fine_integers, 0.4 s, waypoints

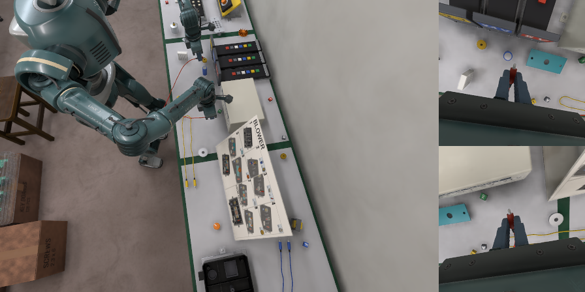R 519 -137 124, 12 4 -99, 26 -97 -1, 10. L 436 166 142, 14 3 -99, 25 -97 0, 11. Base. Camera 558 -592 948, 1 35 -94, 100 7 3
51930,-13735,12423,-30812,-4026,-2000,1003,43643,16641,14156,-30929,-3857,-2201,1063,0,0,0

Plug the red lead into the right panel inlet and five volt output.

54893,-12911,6522,-30799,-4012,-2073,0,46417,17496,8334,-30865,-3835,-2313,0,-7,-18,0
